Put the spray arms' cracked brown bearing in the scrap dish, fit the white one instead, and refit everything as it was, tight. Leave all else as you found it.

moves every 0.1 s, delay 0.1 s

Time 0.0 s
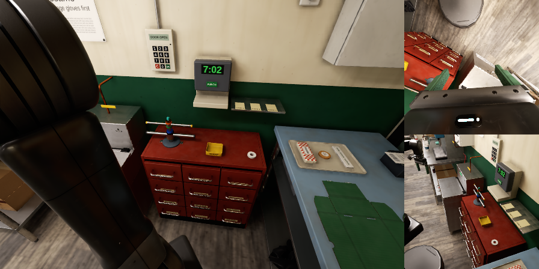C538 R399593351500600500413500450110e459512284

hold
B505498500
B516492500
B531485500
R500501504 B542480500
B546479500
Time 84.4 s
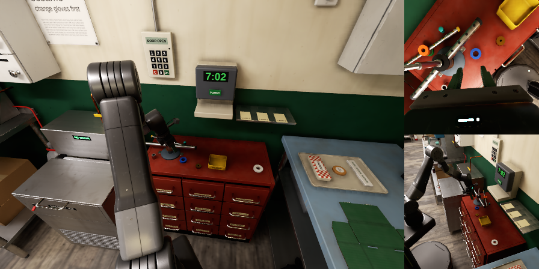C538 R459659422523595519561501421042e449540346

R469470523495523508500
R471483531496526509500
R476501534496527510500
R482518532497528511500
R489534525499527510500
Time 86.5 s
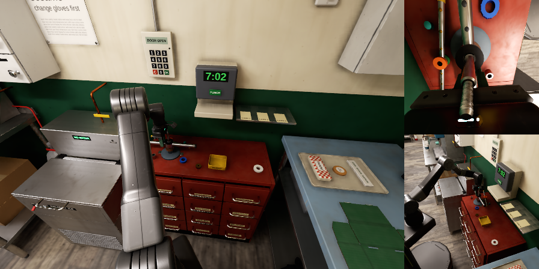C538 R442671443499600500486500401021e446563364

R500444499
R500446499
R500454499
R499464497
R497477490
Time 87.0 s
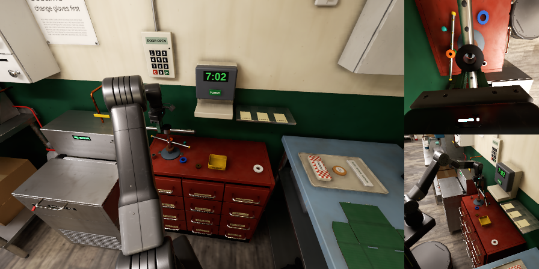C538 R442645443500600500486500401021e448552357

R494488481
R491504470
R489518463
R490531463
R492540468
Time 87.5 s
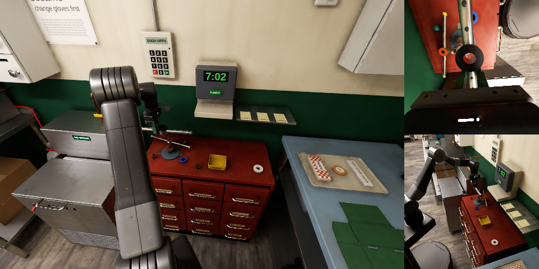C538 R438643432499600500486500401021e447543349

R493547475
R495549482
R497551487
R498551490
R499547494
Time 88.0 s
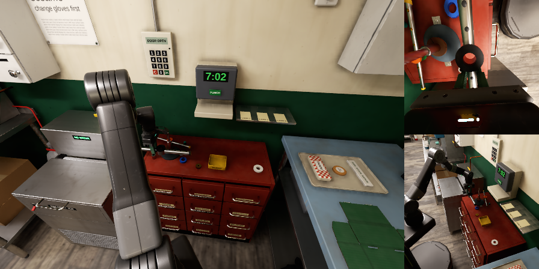C538 R435669420499600500486500401021e442548352

R500540496
R500528498
R500517499
R500507499
hold
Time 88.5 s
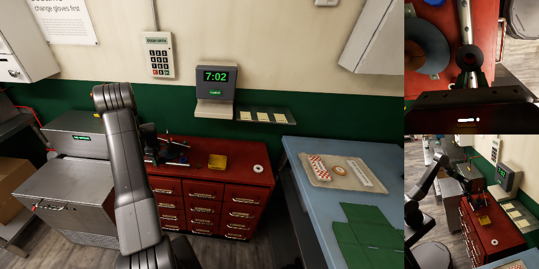C538 R434688419499600500486500401021e439558359

hold
R500500499500500500521
hold
hold
hold
hold
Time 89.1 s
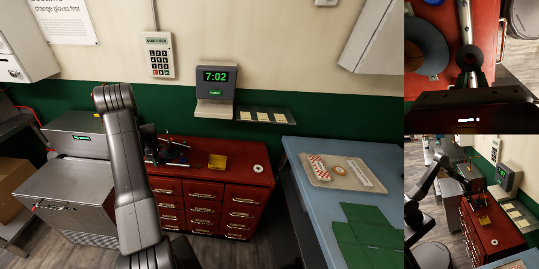C538 R434689419500600500486500401031e438559360

hold
R500491499
R501478499
R501470501500499499500
R502470506500498497500
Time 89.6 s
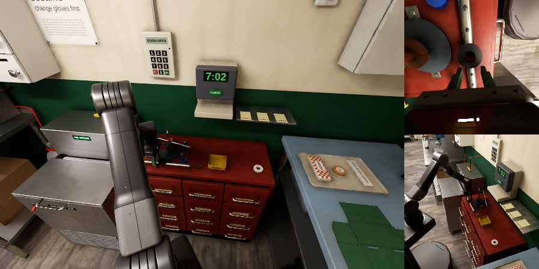C538 R434683419500600500486500401042e439556358

R506474515499494494526
R511478528499489490500
R515484536500486486500
R518489539501484483500
R521495536502484484500
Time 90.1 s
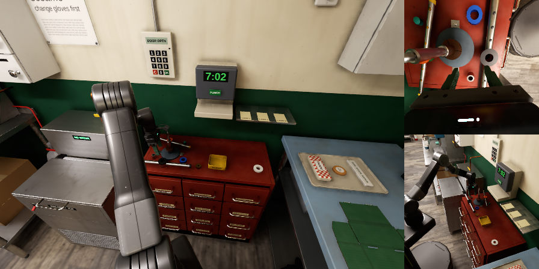C538 R440672432517599501504500400069e439556358

R523500530502486486500
R522506518502489489500
R517512504502492493500
R510515496502496496500
R504514496
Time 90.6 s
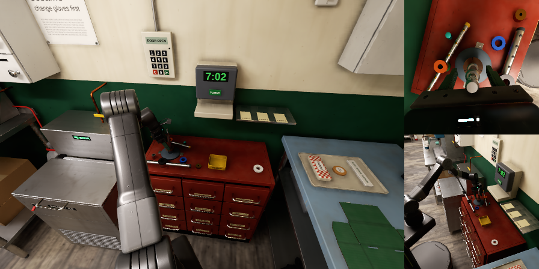C538 R450675442536593508524499403068e439565364

R501511498501499500460
R500505499500499500460
R500500499500500500460
hold
R500499499500500500460
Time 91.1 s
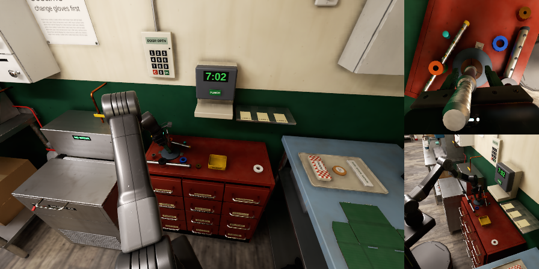C538 R451679442536593509525500403052e438567365

R500499499500500500490
R500499499500500500490
R500499498500500500490
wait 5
R500484499
R500466499
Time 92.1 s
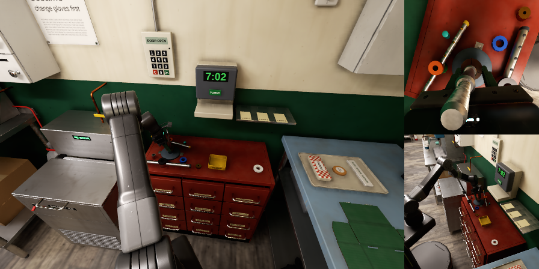C538 R451679442536593509525500403047e438567365

R500448499
R500439499
R500435499
R500439498
R501453495
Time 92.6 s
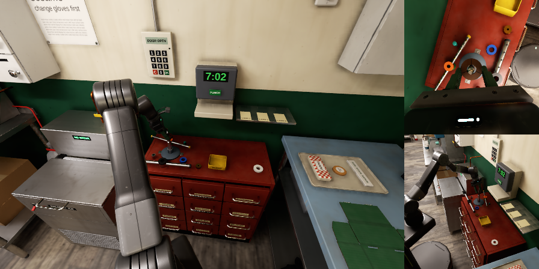C538 R451652442536593509525500403047e441553356

R505469488500501500500
R515485472
R525496457500502500500
R533505449500503500500
R539511449500503500500
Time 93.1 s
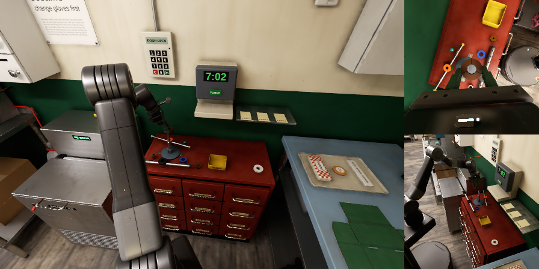C538 R457638431536593509524500403047e446540345

R545517454500503500500
R548521461500504500500
R552525470499504500500
R554527478499504499500
R556529488500504499500
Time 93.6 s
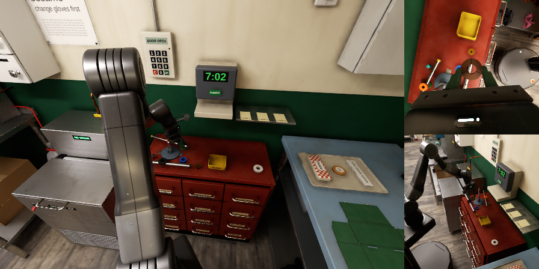C538 R481648409536593507518500402047e457531337

R557531498501504500500
R556531509500503500500
R553531518500503499500
R549530525501503499500
R542529528501502500500
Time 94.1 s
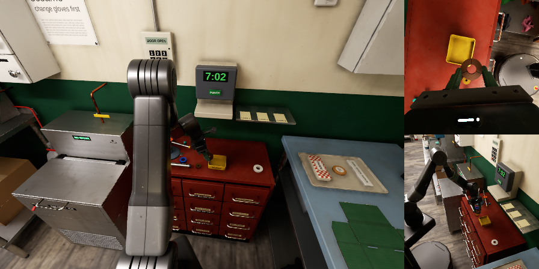C538 R510665409537593503511499401047e472541350

R529525522
R515519514
R505510507
hold
hold
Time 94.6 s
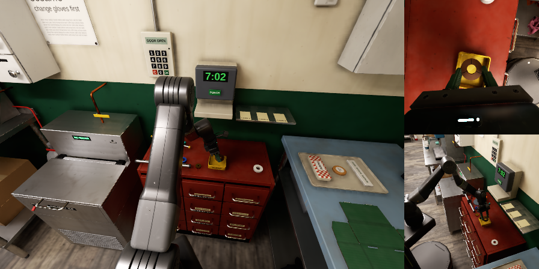C538 R524677419537593503509500400047e481554360

hold
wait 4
R500507499
R500515499500501499500
R500519499
R499518499500500500500
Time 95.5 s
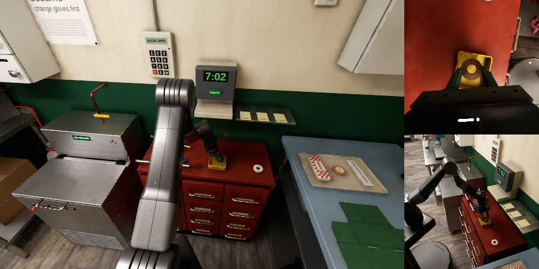C538 R524681419537593503508500400047e481556362

R499514499
R500510499
R500504498
R500501498
hold
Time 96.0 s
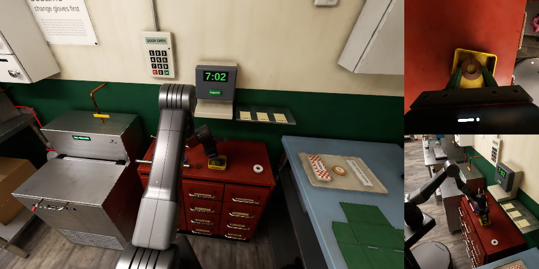C538 R524688419537593503508500400047e481561365

hold
R499499499500500500510
R499499499500500500506
hold
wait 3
R500492499
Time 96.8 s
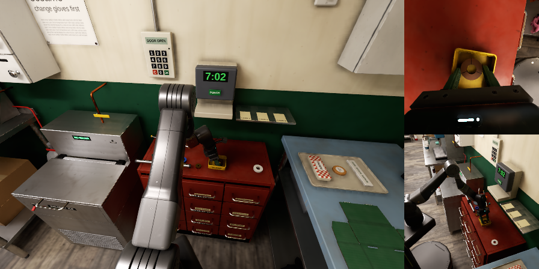C538 R524688419537593503508500400053e481561365

R500480499
R503472495500500500517
R508472488
R520477478500502500500
R534483470500504500500
